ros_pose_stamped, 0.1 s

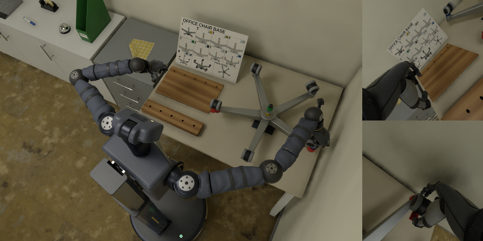R 647 -503 939, -8 23 -97, 22 -95 -24, 71, tips 15 4 124, 24 90 125, 6 90 125, -10 40 64, -22 39 60. L 461 309 992, 0 0 -100, -100 4 0, 28, tips 16 -17 107, 16 -77 107, 6 -43 74, -10 -40 66, -21 -39 60. Base. Camera -111 -508 2300, 29 37 -88, 65 -76 -11
right_pose: {position: {x: 0.6472, y: -0.5028, z: 0.9392}, orientation: {x: -0.986, y: -0.113, z: 0.028, w: 0.118}}
right_gripper: {position: 0.0708}
right_thumb: {thumb_x: 0.0146, thumb_y: 0.0041, thumb_z: 0.1243}
right_index: {index_x: 0.0236, index_y: 0.0896, index_z: 0.1251}
right_middle: {middle_x: 0.0058, middle_y: 0.0901, middle_z: 0.1254}
right_ring: {ring_x: -0.0098, ring_y: 0.0405, ring_z: 0.0643}
right_little: {little_x: -0.0216, little_y: 0.0389, little_z: 0.0595}
left_pose: {position: {x: 0.4606, y: 0.3092, z: 0.9919}, orientation: {x: 0.692, y: -0.722, z: -0.001, w: 0.002}}
left_gripper: {position: 0.0278}
left_thumb: {thumb_x: 0.0157, thumb_y: -0.0173, thumb_z: 0.1068}
left_index: {index_x: 0.0162, index_y: -0.0767, index_z: 0.1072}
left_middle: {middle_x: 0.0061, middle_y: -0.0434, middle_z: 0.0744}
left_ring: {ring_x: -0.0097, ring_y: -0.0401, ring_z: 0.0658}
left_little: {little_x: -0.0214, little_y: -0.0387, little_z: 0.0596}
base: {forward: 0.0000, left: 0.0000, turn_left: 0.000}

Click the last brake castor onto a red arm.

right_pose: {position: {x: 0.6474, y: -0.5029, z: 0.9521}, orientation: {x: -0.986, y: -0.113, z: 0.028, w: 0.118}}
right_gripper: {position: 0.0702}
right_thumb: {thumb_x: 0.0147, thumb_y: 0.0036, thumb_z: 0.1243}
right_index: {index_x: 0.0236, index_y: 0.0894, index_z: 0.1251}
right_middle: {middle_x: 0.0058, middle_y: 0.0899, middle_z: 0.1254}
right_ring: {ring_x: -0.0098, ring_y: 0.0405, ring_z: 0.0657}
right_little: {little_x: -0.0215, little_y: 0.0389, little_z: 0.0589}
left_pose: {position: {x: 0.4606, y: 0.3094, z: 0.9918}, orientation: {x: 0.692, y: -0.722, z: -0.001, w: 0.002}}
left_gripper: {position: 0.0280}
left_thumb: {thumb_x: 0.0149, thumb_y: -0.0164, thumb_z: 0.1068}
left_index: {index_x: 0.0163, index_y: -0.0770, index_z: 0.1076}
left_middle: {middle_x: 0.0061, middle_y: -0.0432, middle_z: 0.0737}
left_ring: {ring_x: -0.0098, ring_y: -0.0401, ring_z: 0.0659}
left_little: {little_x: -0.0212, little_y: -0.0387, little_z: 0.0597}
